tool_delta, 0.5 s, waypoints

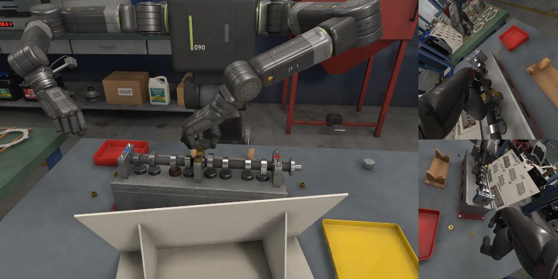R -379 398 724, 0 100 0, 80 0 -60, 12, tips 18 28 106, 18 66 108, 7 44 74, -10 40 66, -22 39 60. L -34 423 669, 0 100 0, 100 0 -7, 2, tips 18 -34 106, 19 -57 108, 6 -45 62, -10 -43 56, -22 -42 51. Base. Camera 582, -1 50 86, 100 2 0

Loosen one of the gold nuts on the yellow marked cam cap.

R500500501500500500501t500500500i500500500m500500500r500500500l500500499 L500501501500501443498t502481489i503519487m500501501r500500500l500500500 B500500500
